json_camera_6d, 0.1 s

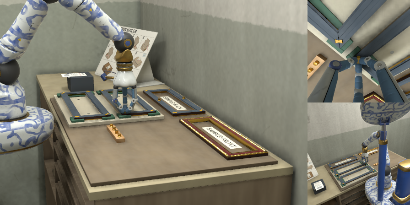R -107 25 1917, 0 97 25, 83 -14 54, 4, tips 0 -12 147, 8 5 147, -8 4 147. Base. Camera 554, 0 -97 -25
{"arm": {"position": [-0.107, 0.025, 1.917], "rotation": [-0.554, -0.204, 0.807, 0.832, -0.139, 0.536], "gripper": 0.004, "thumb": [0.000, -0.012, 0.147], "index": [0.008, 0.005, 0.147], "middle": [-0.008, 0.004, 0.147]}, "base": [0.000, 0.000, 0.000]}

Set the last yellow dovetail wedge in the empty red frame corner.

{"arm": {"position": [-0.106, 0.025, 1.918], "rotation": [-0.554, -0.204, 0.807, 0.833, -0.138, 0.537], "gripper": 0.007, "thumb": [0.000, -0.013, 0.147], "index": [0.009, 0.005, 0.147], "middle": [-0.009, 0.005, 0.147]}, "base": [0.000, 0.000, 0.000]}
